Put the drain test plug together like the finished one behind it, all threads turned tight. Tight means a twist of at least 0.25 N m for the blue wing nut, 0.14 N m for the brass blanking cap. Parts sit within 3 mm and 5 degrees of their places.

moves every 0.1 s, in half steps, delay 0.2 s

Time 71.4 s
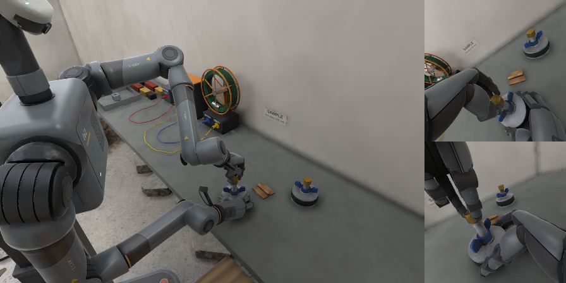C535 R513677410507555583600499493089t517492623i528596625m506598625r486543556e413642320 L513655413498600502442500419020t517471623i525435625m506434624r487458557e461560460

Ri500483501m498486500 L500512500
Ri500483501m498486500 L500510500
Ri500483501m497486500
Ri500483501m497485500
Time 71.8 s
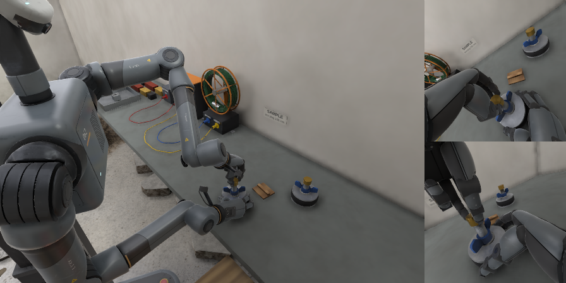C535 R513678410507555583600499493089t517492623i528596625m506598625r486543556e413642320 L513657413498600502442500419020t517471623i525435625m506434624r487458557e462562460

Ri500482501m497485500
Ri500482501m497485500
Ri500483501m497485500 L500502500500512500500e497490505
Ri500483501m497485500 L500502500498534499500
Ri500483501m497485500 L499502502498564499500
Ri500482501m497485499 L498502504497590501500e466468552
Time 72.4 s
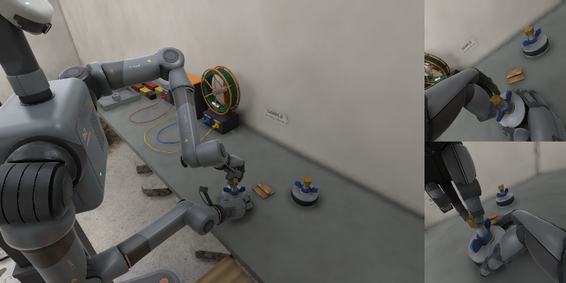C535 R513678410507555583600499493089t517492623i528596625m506598625r486543556e413642320 L513658413498600502439500421020t517471623i525435625m506434624r487458557e461561460

Ri500482501m497485499 L496502503497604501500
Ri500482501m497485499 L496502503497610501500e451474561
Ri500482501m497485500 L498502504496612500500
Ri500483501m497486500 L499502502496612500500e465486536
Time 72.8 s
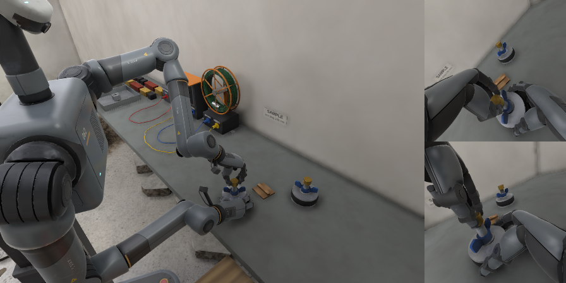C535 R513678410507555583600499492089t517492623i528596625m506598625r486543556e413642320 L513658413500600501405500470020t517471623i525435625m506434624r487458557e455556470

Ri500483501m497486500 L499502502497612501500
Ri500482501m497485500 L501502503499612502500
Ri500483501m497485500 L501502503497612501500
Ri500483501m497485500 L501502503497610501500
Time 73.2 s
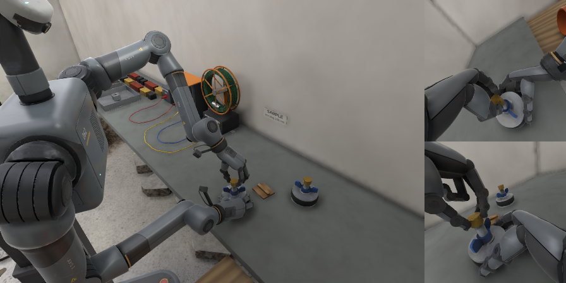C535 R513678410507555583600499492089t517492623i528596625m506598625r486543556e413642320 L512658414500600501413500550020t517471623i525435625m506434624r487458557e448552478

Ri500483501m497485499 L504502502499610502500
Ri500483501m497486499 L504500500499612502500e542540454
Ri500483501m497486499 L504500500499612502500e540562455
Rt503529504i500483501m497486500 L504502500500610500500
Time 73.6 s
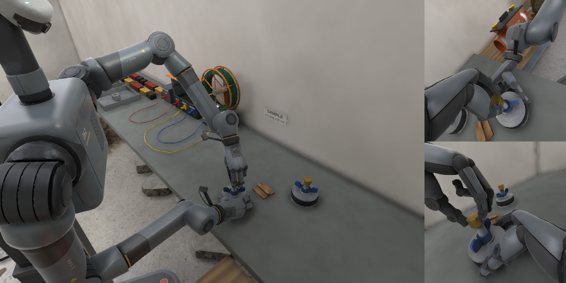C535 R513678410507555583600499492089t517492623i528596625m506598625r486543556e412642320 L512658414500600500479500598020t517471623i525435625m506435624r487458557e453552472

Ri501483501m497486500e501500498 L504500500500610500500e543558425
Ri501483501m497486500 L505500498499610502500
Ri501483501m497486500 L504500497501610503500e533546409
Ri501483501m497486500 L504500495500610500500
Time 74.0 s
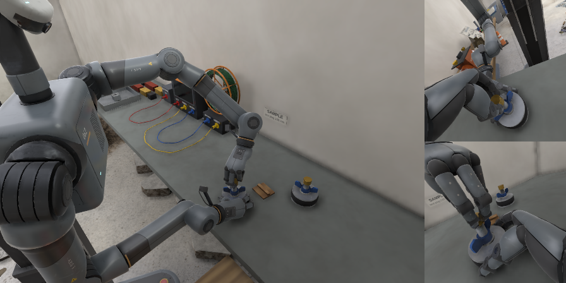C535 R513678410507555583600499492089t517492623i528596625m506598625r486543556e412642320 L512658414501600500558500581020t517471623i525435625m506435624r487458557e462564460

Ri501483501m497486500 L504500495500610500500
Ri501483501m497486500 L502500496500612500500e512504435
Ri501483502m497486500 L502500496500612500500
Ri501483502m497486500 L502500496500610500500e508474466
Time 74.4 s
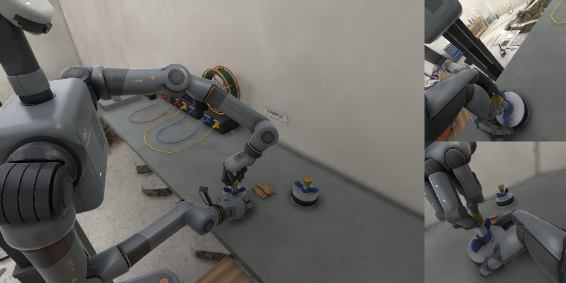C535 R513678410507555583600499492089t517492623i528596625m506598625r486543556e412642320 L513658414500600499599500513020t518471623i525435625m506435624r487458557e467571442

Ri501483501m497486500 L500500496502610501500
Ri501482501m497486500 L499500497500612500500e501454498
Ri501483501m497486500 L499500497500612500500
Rt502529504i501483501m497486500 L499500497500610500500
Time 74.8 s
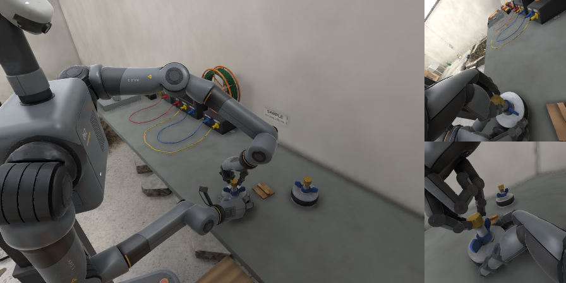C535 R513678410507555583600499492089t517492623i528596625m506598625r486543556e412642320 L513658414500600500577500436020t518471623i525435625m506435624r487458557e469566434

Ri501483501m497486500 L498500499500610500500t501476492i499514495r500499500
Ri501483501m497486500 L499500502499612502500
Ri501483501m497486500 L499500502499610502500
Ri501483501m497486500 L499500502499610502500
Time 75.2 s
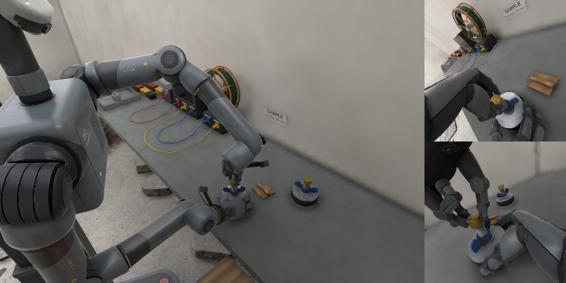C535 R513678410507555583600499493089t517491623i528596625m506598625r486543556e412642320 L513658413500600500504500400020t518471623i525435625m506435624r486458557e468554436

Ri501483501m497486500 L497500501500586500500
Ri501483501m497486500 L497500501500542500500
Ri501483501m497486500
Ri501483501m497486500
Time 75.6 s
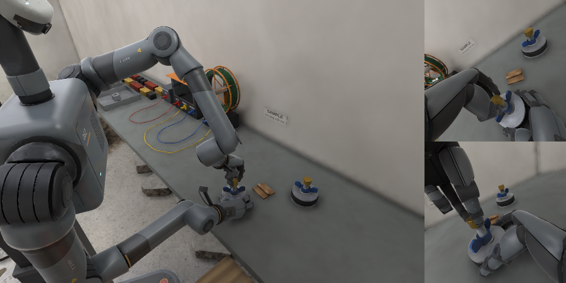C535 R513678410507555583600499493089t517491623i528596625m506598625r486543556e412642320 L513658413500600500434500425020t517472623i525436624m506435624r486457557e464542440

Ri501483501m497486500
Ri501483501m497486500 L500500500500496500500t501487497i500506498m500506498
Ri501483501m497486500 L500500500500494500500t500501500i500501500m500501500
Ri501483501m497486500 L500500500498478499500i500499500m500499500
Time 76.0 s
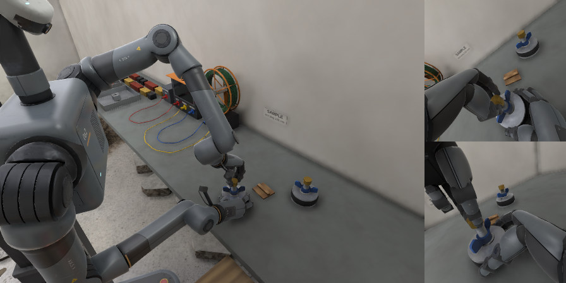C535 R513678410507555583600499493089t517491623i528596625m506598626r486543556e412642320 L513658413500600500430500428020t517472623i525436624m506435624r486457557e464541441

Ri501483501m497486500 L501500498498454499500t500501500i500498500m500498500
Ri501483501m497486500 L504500497500430500500t500501500i500498500m500498500
Ri501483501m497486499 L504500495500408500500t500502500i500498500m500497500
Ri501483501m497486499 L504500497500394500500t500508500i501492500m500492500r500501504
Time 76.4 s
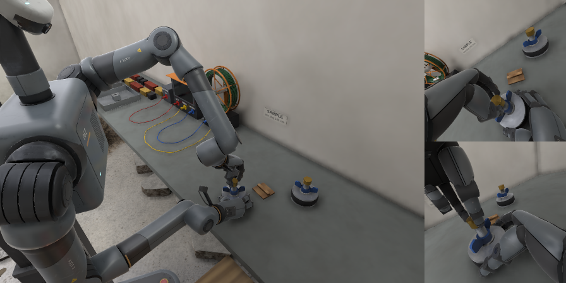C535 R513678410507555583600499493089t517491623i528596625m506598626r486543556e413642320 L512658413500600500444500417024t517474624i525434625m506433624r486457557e465544440

Ri501483501m497486500 L504500497500390500500t500510500i501490500m500489500r500501505
Ri501483501m497486500 L504500497501390498500m500492500r500501505
Ri501483501m497486500 L503502499501390498500m500497500r500501505
Ri501483501m497486500 L502502501500390500500t500501500i500498500r500501504
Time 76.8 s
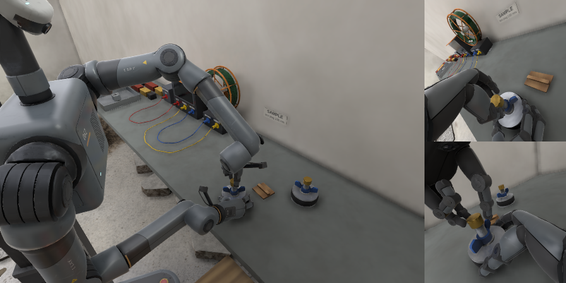C535 R513678410507555583600499493089t517491623i528596625m506598625r486543556e413642320 L513658413500600500517500401038t517481624i526426625m506425624r487458560e468556436

Ri501483501m497486500 L503500504500390500500i500499500r500501504
Ri501483501m497486500 L503500504501390498500
Ri501483501m497486500 L501502503501390498500
Ri501483501m497486499 L499502502500390500500e488522548
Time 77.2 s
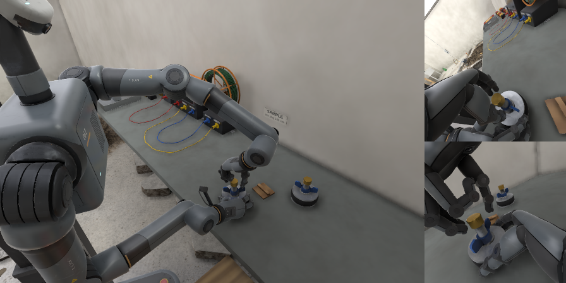C535 R513678410507555583600499493089t517491623i528596625m506598626r486543556e413642320 L513658413500600500585500447046t517485624i526422625m506422624r487459565e468571435

Ri501483501m497486499 L500502504499390497500
Ri501483501m497486500 L500500504501390498500
Ri501483501m497486500 L499500502500390500500
Ri501483501m497486500 L497500501499388497500
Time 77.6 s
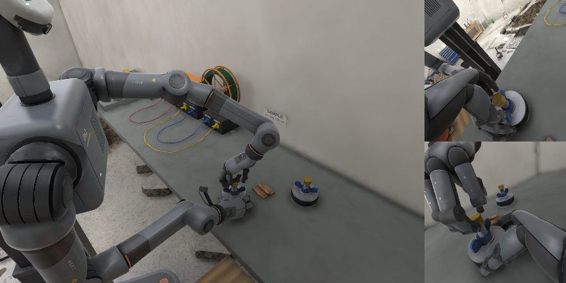C535 R513678410507555583600499493089t517491623i528596625m506598625r486543556e413643320 L513658413500600500596500527046t517485624i526422625m506422624r487460567e466577446

Ri501483501m497486500 L497500501499388497500
Ri501483501m497486500 L497500501499388497500
Ri501483501m497486500 L496500498499390497500
Ri501483501m497486499 L496498498499390497500
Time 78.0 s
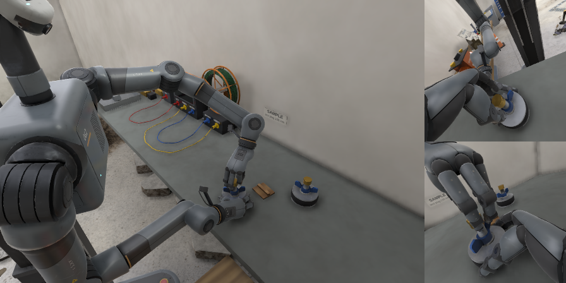C535 R513678410507555583600499493089t517491623i528596625m506598625r486543556e413643320 L513658414500600501544499590046t517485624i526422625m506422624r487460567e457574467

Ri501483501m497486499 L496500498501388498500
Ri501483501m497486500 L497500496501390498500
Ri501483501m497486500 L497498492501396498500
Ri501483501m497486500 L498498495501406498500
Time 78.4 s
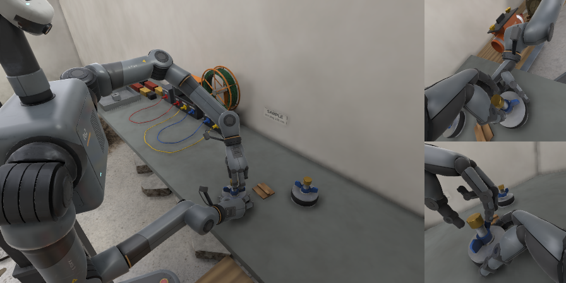C535 R513678410507555583600499493089t517491623i528596625m506598625r486543556e413643320 L513658414499600501463499593046t517485624i526422625m506422624r487460567e446566481

Ri501483501m497486500 L502496501501426498500e547388398
Ri501483501m497486500 L502496505501442498500e531430417
Ri501483501m497486500 L500500504501448498500e520462445
Ri501483501m497486500 L498502504503446499500e516478452
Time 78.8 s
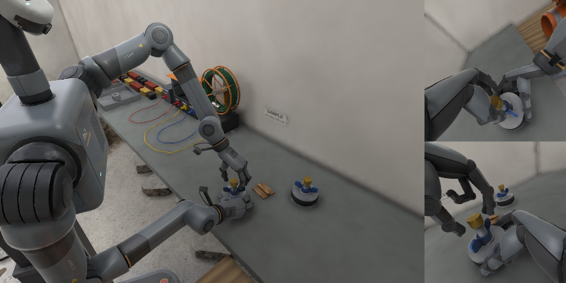C535 R513678410507555583600499493089t517491623i528596625m506598625r486543556e413642320 L513658413499600499413500548046t517485624i526422625m506422624r487460567e453542467

Ri502483501m497486499 L500502500503428499500e520484445
Ri502483501m497486499 L502500496503410499500e522504455
Ri502483501m497486500 L500500496503398499500e521534484
Ri502483501m497486500 L495504496502394501500e522568506
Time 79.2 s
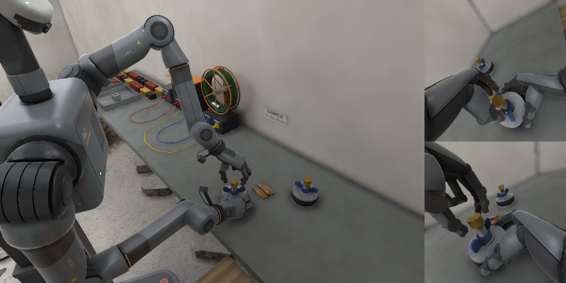C535 R513678410507555583600499493089t517491623i528596625m506598625r486543556e413642320 L513658414500600499400500504046t517485624i526422625m506422624r487460567e457536455

Ri502483501m497486500 L495504497502402501500e521576508
Ri502483501m497486500 L496502498501418503500
Ri502483501m497486500 L498500495501450503500
Ri502483501m497486500 L499500493502482501500
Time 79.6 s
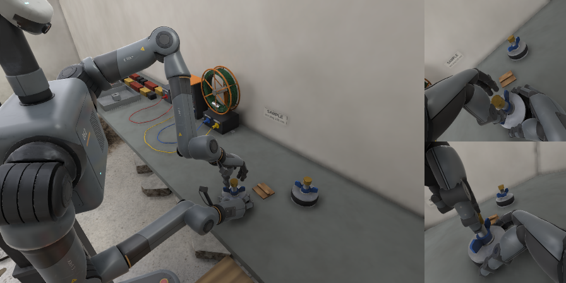C535 R513678410507555583600499493089t517491623i528596625m506598625r486543556e413642320 L513658414501600500425500434046t517485624i526422625m506422624r487460567e462547455

Ri502483501m497486499
Ri502483501m496486499
Ri502483501m496486499
Ri502483501m496486500
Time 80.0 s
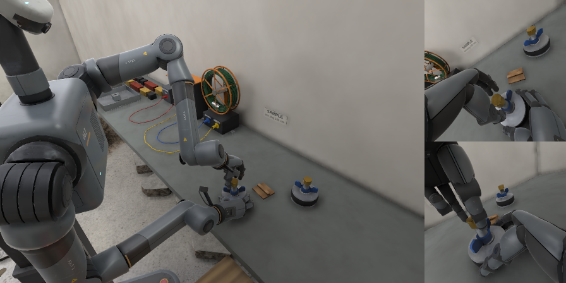C535 R513678410507555583600499493089t517491623i528596625m506598625r486543556e413642320 L512658413500600501442500419046t517485624i526422625m506422624r487460567e463551452

Ri502483501m496486500 L503500499
Ri502483501m496486500 L504500500
Ri502483501m496486500
Ri502483501m496486500
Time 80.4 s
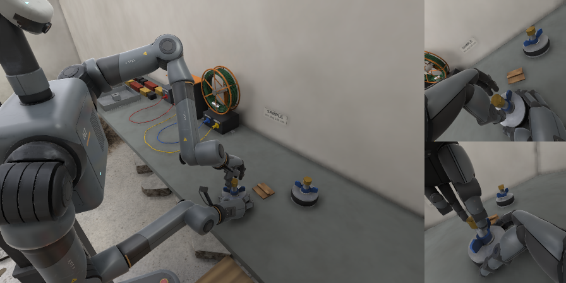C535 R513678410507555583600499493089t517491623i528596625m506598625r486543556e413642320 L512658413500600500441500419046t517485624i526422625m506422624r487460567e463551452

Ri502483501m496486500
Ri502483501m496486500
Ri502483501m496486499 Lt500495500i500504500m500504500
Ri502483501m496486499 L501500498500502500500t500490500i499510500m500510500
Ri502483501m496486500 L499500497t500488500i499512500m500512500
Ri502483501m496486500 L499500497500502500500t500488500i499512500m500512500
Ri502483501m496486500 L498500499500504500500t500499500i500501500m500501500
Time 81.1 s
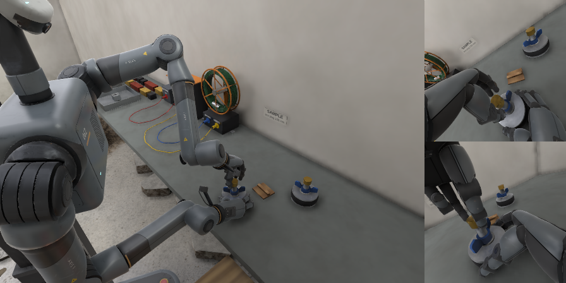C535 R513678410507555583600499493089t517491623i528596625m506598625r486543556e413642320 L513658413500600500441500419037t517480624i526426625m506426625r487460567e463551452

Ri502483501m496486500 L498500499498508499500t501494498i500503499m500502498r500500498
Ri502483501m496486500 L498502499500520500500t502484494i499507497m500507496r500500497
Ri502483501m496486500 L498502499499542502500t502478492i499512496m500511495
Ri502483501m496486500 L500500500499566502500r500500497e476500555
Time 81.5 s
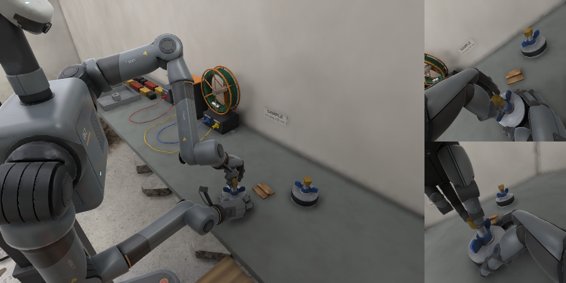C535 R513678410507555583600499493089t517491623i528596625m506598625r486543556e413642320 L513658413500600500438500421024t517473624i525432625m506432625r487460566e463550453

Ri502483501m496486499 L500500500497590501500t501479493i499514496m500513496r500500497
Ri502483501m496486499 L498500499497608501500r500500497e449512591
Ri502483501m496486499 L498500499497616501500i499513497r500500497e439522595
Ri502483501m496486500 L500500500498618499500t503478492
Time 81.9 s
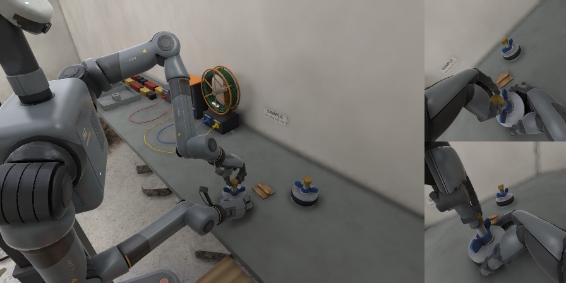C535 R513678410507555583600499492089t517491623i528596625m506598625r486543556e413642320 L512658413500600500409500458020t517470623i525434624m506433624r487459562e458550463

Ri502483501m496486500 L500500500498618499500r500499497
Ri502483501m496486500 L501502498497616501500
Ri502483502m496486500 L503500499496616503500
Ri502483502m496486500 L503500499496616503500t502476492i499511497m500510496r500499499e524514478
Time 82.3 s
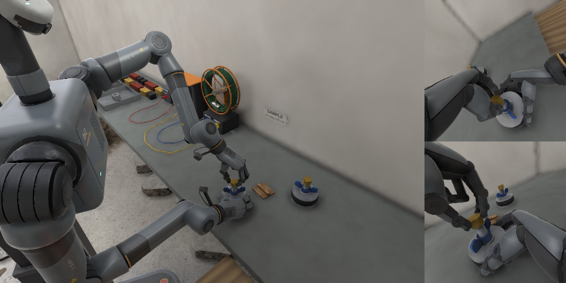C535 R513678410507555583600499492089t516491623i528596625m506598625r486543556e413642320 L512658413501600501410500543020t517471623i525435625m506434624r487459559e448552477

Ri502483501m496486500 L503502499499616502500
Ri502483501m496486500 L503502499499616502500
Ri502483501m496486500 L504500495499616502500e548550441
Ri502483501m496486500 L506500496499616502500
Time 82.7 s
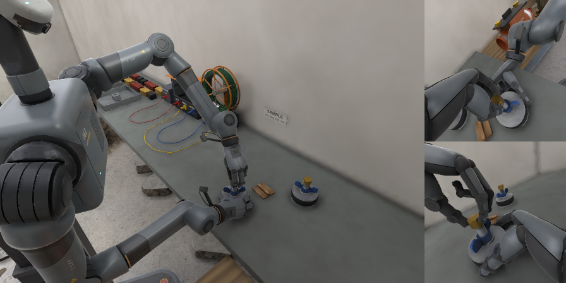C535 R513677410507555583600499492089t516492623i528596625m506598625r486543556e413642320 L512658414501600501475500597020t517472623i525435625m506435624r487458557e452554473

Ri502483501m496486500 L507500495499616502500e549562417
Ri502483501m496486500 L506500492499616502500
Ri502483501m496486499 L506500492501616503500
Ri502483501m496486499 L504500491502616501500
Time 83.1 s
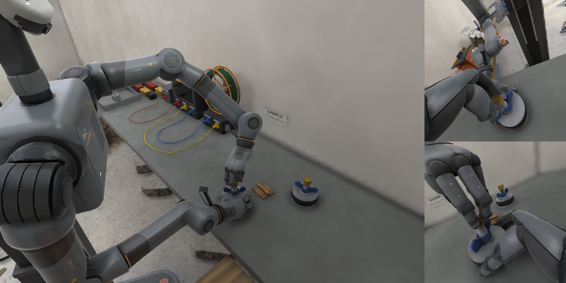C535 R513678410507555583600499492089t517492623i528596625m506598625r486543556e412642320 L513658414501600500558500581020t517471623i525435625m506435624r487458557e462565459

Ri502483502m496485500 L505498489500616500500t502478492i499511496r500499499e515524418
Ri502483501m496486500 L504498491500616500500e509512440
Ri502483501m496486500 L503500490500616500500e508486451
Ri502483501m496486500 L502500492500616500500e506460465
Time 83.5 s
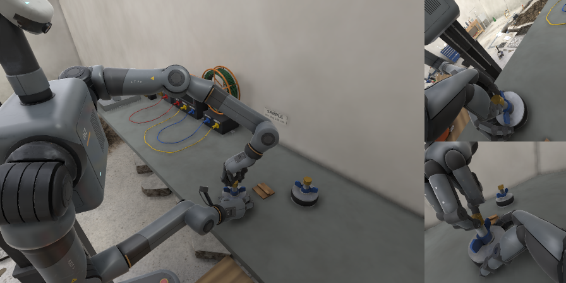C535 R513678410507555583600499492089t517492623i528596625m506598625r486543556e413642320 L513658414500600500600500508020t517471623i525435625m506434624r486457557e467572440

Ri502483501m496486500 L502498492500616500500e504448482
Ri502483502m496486500 L500498491499616502500e501450498
Ri502483502m496486500 L499498493499618502500e497444512
Ri502483501m496486500 L501498494498618499500
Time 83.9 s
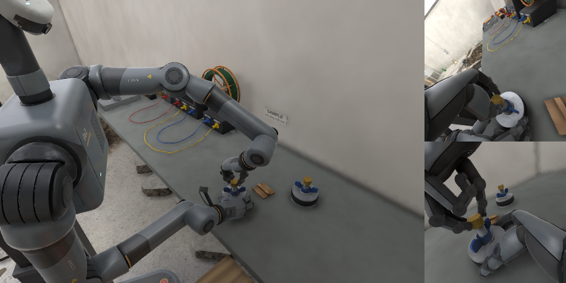C535 R513678410507555583600499492089t517492623i528596625m506598625r486543556e413642320 L513658413500600500571500429020t518470623i525434625m506434624r486457556e469566434

Ri502483501m496486500 L500498496498616499500
Ri502482501m496485500 L500500496500614500500
Ri502482501m496485499 L499500497499616502500
Ri502482501m496485499 L499498497499598502500
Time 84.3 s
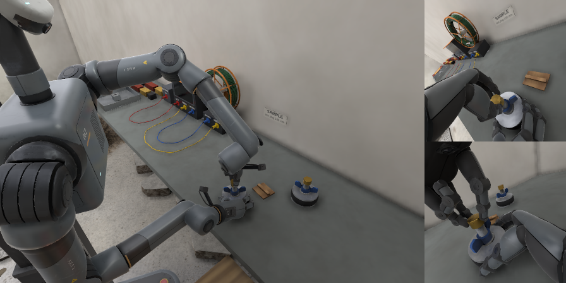C535 R513678410507555583600499492089t517492623i528596625m506598625r486543556e413642320 L513658413500600500491500400020t518470623i525434625m506434624r486457556e467553437

Ri502482501m496485499 L498500499500552500500
Ri502483501m496486500
Ri502483501m496486500 L501498498
Ri502483501m496486500
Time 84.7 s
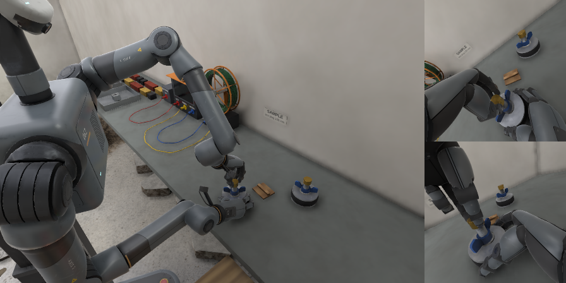C535 R513678410507555583600499492089t517492623i528596625m506598625r486543556e413642320 L513658412500600500431500428020t517470623i525434625m506434624r486457556e464543441

Ri502483502m496485500 Lt500487496i499508498m500507497
Ri502483502m496485500 L500500500500496500500t500498500i500501500m500501500
Ri502482502m496485500 L500500500500482500500t500501500i500499500m500499500
Ri502482501m496485500 L501498498500460500500t500501500i500498500m500499500e507514486
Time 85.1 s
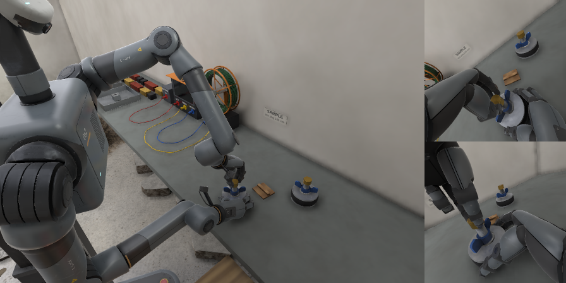C535 R513678410507555583600499492089t517492623i528596625m506598625r486543556e413642320 L513658412500600501431501428020t517471623i525434625m506434624r486457556e464543441

Ri502482501m496485500 L503500499500436500500t501501500i500498500m500499500
Ri502482501m496485500 L502500501500410500500t501502500i500498500m500498500
Ri502483501m496485500 L502500501500394500500t500508500i501493500m500493499r500501503
Ri502483501m496486500 L502502501500390500500t500511500i501491500m500489499r500501505
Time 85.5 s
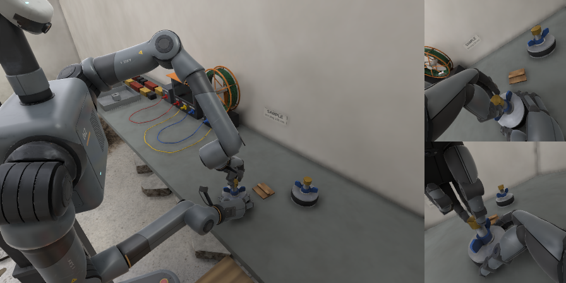C535 R513677410507555583600499492089t517492623i528596625m506598625r486543556e413642320 L513658412500600500454500411024t517473623i525432625m506431625r486457556e466546439

Ri502483501m496486500 L502502501501390498500m500493500r500501505
Ri502483501m496485499 L502502501501390498500t500505500r500501505
Ri502483501m496485499 L502500501500390500500r500501505
Ri502483501m496485499 L501500503500390500500m500501500r500501504
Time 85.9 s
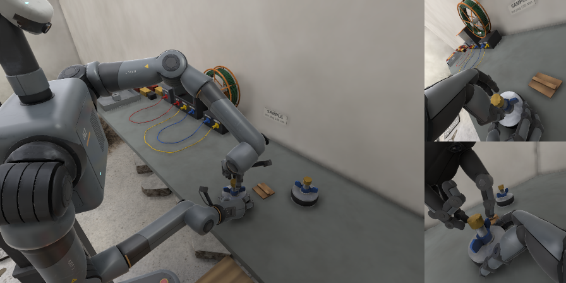C535 R513678410507555583600499492089t517492623i528596625m506598625r486543556e413642320 L513658412500600500534500406043t517482623i526423625m506421624r487458561e468560435

Ri502483501m496486500 L501500503499392497500r500501503
Ri502483501m496486500 L501502503501392498500
Ri502483501m496486499 L500502504501390498500
Ri502483501m496486499 L500502504501390498500e487514565
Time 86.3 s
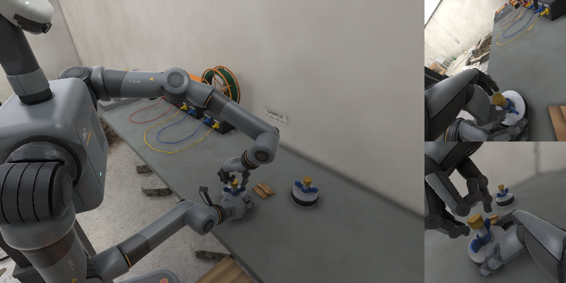C535 R513678410507555583600499493089t517492623i528596625m506598625r486543556e413642320 L513658413500600500592500462045t517484623i526422625m506422625r487459566e468574437

Ri502483501m496486499 L500500504500390500500
Ri502483501m496486500 L499500502498388499500
Ri502483501m495486500 L497502501499388497500
Ri502483501m495486500 L497500501501390498500e447480605
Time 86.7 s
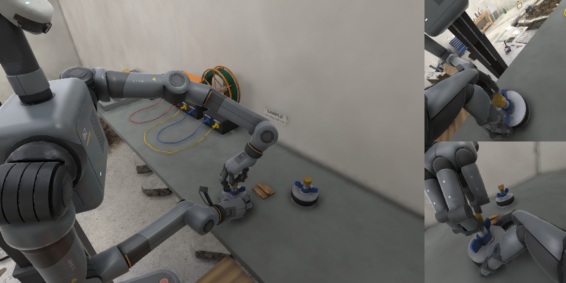C535 R513678410507555583600499493089t517492623i528596625m506598625r486543556e413642320 L513658413499600501591500542045t517484623i526422625m506422625r487460567e465578449

Ri503483502m495486500 L498498499501390498500
Ri503483502m495485500 L496500498499388497500
Ri503483502m495485500 L496500498499388497500
Ri503482501m495485500 L496500498501388498500
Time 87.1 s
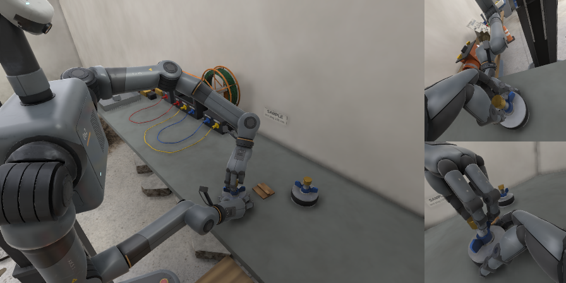C535 R513678410507555583600499493089t517492623i528596625m506598625r486543556e413642320 L513658414499600501529499596045t517484623i526422625m506422625r487460567e454575471

Ri503482501m495485500e502498501 L497498496502392496500e482420518
Ri503482501m495485500 L498498495500400496500
Ri503483501m495485500 L498498495499408497500
Ri503483501m495485500 L498498499500422500500e551380398
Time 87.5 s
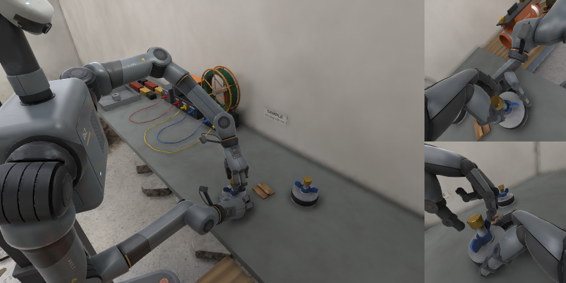C535 R513677410507555583600499493089t517492623i528596625m506598625r486543556e413642320 L512659414499600501449499586045t517484623i526422625m506422625r487460567e446563481

Ri503483501m495486500 L503496504501436498500
Ri503483501m495486499 L502500505503444499500e524452432
Ri503483501m495486499 L501500503503444499500e517474451
Ri503483501m495486499 L499502502502430501500e520482445
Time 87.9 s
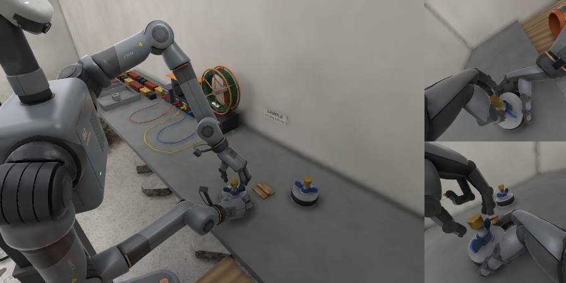C535 R513678410507555583600499493089t517492623i528596625m506598625r486543556e413642320 L512658412500600499409500542045t517484623i526422625m506422625r487460567e455540464

Ri503483501m495486499 L499500497501412498500e522494446
Ri503483501m495486500 L499502493503400499500e522526473
Ri503483501m495486500 L496504494502394501500e522566506
Ri503483502m495486500 L495504497501400503500e520580514
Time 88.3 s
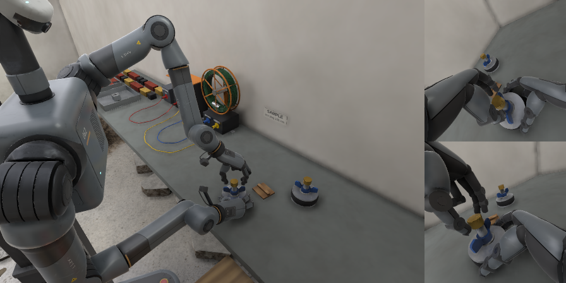C535 R513678410507555583600499493089t517492623i528596625m506598625r486543556e413642320 L513658413501600499401501490045t517484623i526422625m506422625r487460567e458536453

Ri503483502m495486500 L496502498501414503500
Ri503483502m495485500 L498502495502444501500
Ri503482501m495485500 L500500491502476501500
Ri503482501m495485500
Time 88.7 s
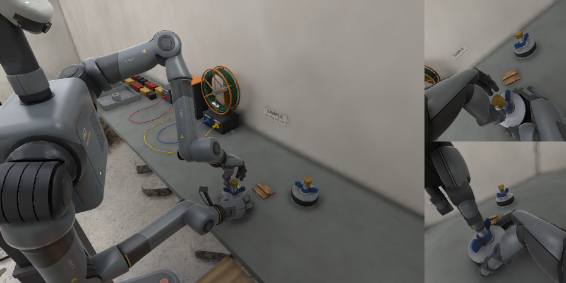C535 R513678410507555583600499493089t517492623i528596625m506598625r486543556e413642320 L512658414500600500433500426045t517484623i526422625m506422625r487460567e463549454

Ri503483501m495486500
Ri503483501m495486500
Ri503483501m495485500
Ri503483501m495485499 Lt500497501i500504500m500503500
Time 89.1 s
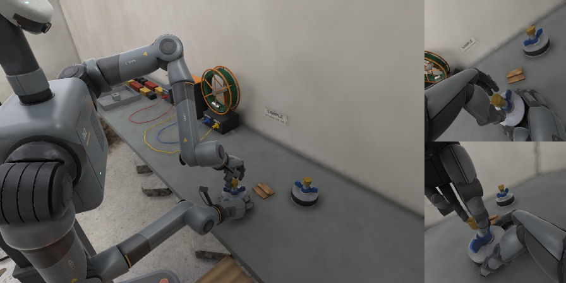C535 R513677410507555583600499493089t517492623i528596625m506598625r486543556e413642320 L512658413500600501442500419045t517484623i526422625m506422625r487460567e464551452

Ri503483501m495485499 L501502498498502499500t500491501i499509500m500509500
Ri503483501m495486499 L500502500498504499500t500488500i499513500m500512500
Ri503483501m495486499 Lt500488500i499513500m500512500
Ri503483501m495486500 L502500501500502500500t500488500i500502500m500503500
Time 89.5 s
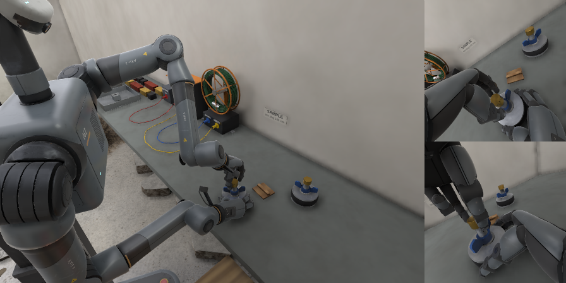C535 R513678410507555583600499493089t517492623i528596625m506598625r486543556e413642320 L512659413500600500441500419034t517479624i526428625m506428625r487460567e464551452

Ri503483501m495486500 L501502498500506500500t500499499i500503499m500501499
Ri503483501m495486500 L499502497500516500500t501488496i499508497m500506497r500500498
Ri503483502m495486500 L500502500500538500500t503479491i499515495m500513494r500500497
Ri503483502m495486500 L500502500499562502500t503475490i499516495m500514494e478500549
